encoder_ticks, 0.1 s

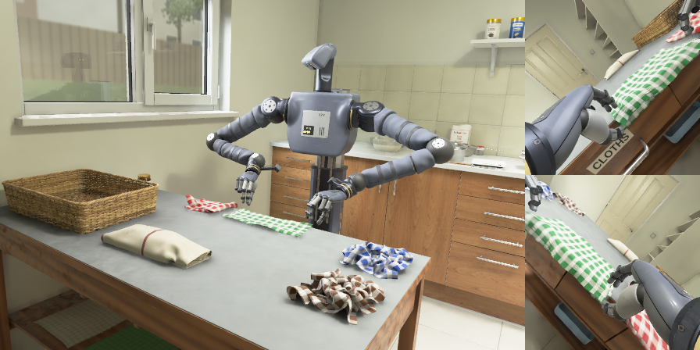R joints 21 60 -70 135 -24 -60 81, 415 -156 31, 42 10 -90, 88 21 43, 37, tips 15 21 124, 23 73 126, 6 73 125, -10 40 66, -21 39 60. L joints 56 62 -106 126 -34 -44 101, 449 144 25, 44 -23 -87, -77 40 -49, 39, tips 15 -20 125, 24 -74 126, 6 -74 125, -10 -41 66, -22 -39 59. Torso joints 680. Base. Camera 1751 604 463, -87 -45 -21, -47 88 4
2289,2728,1246,3589,1773,1365,2973,37,15,21,124,23,73,126,6,73,125,-10,40,66,-21,39,60,2689,2758,845,3487,1666,1544,3199,39,15,-20,125,24,-74,126,6,-74,125,-10,-41,66,-22,-39,59,680,0,0,2048

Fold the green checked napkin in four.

2320,2707,1252,3621,1842,1312,2923,40,15,19,124,23,74,126,6,74,125,-10,41,65,-21,39,60,2628,2780,853,3479,1509,1539,3291,50,15,-14,125,24,-79,125,6,-79,125,-10,-41,65,-21,-39,60,680,0,0,2048
